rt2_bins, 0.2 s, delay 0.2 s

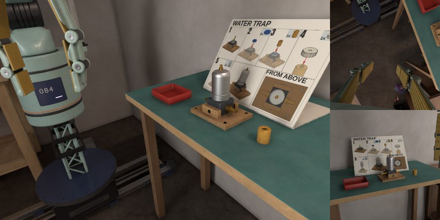R 804 -3 229, 0 -2 -100, 53 85 -1, 92. Camera 1244 -16 330, -78 45 -43, 53 84 -9

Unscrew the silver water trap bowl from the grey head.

0 128 165 129 126 129 87 121
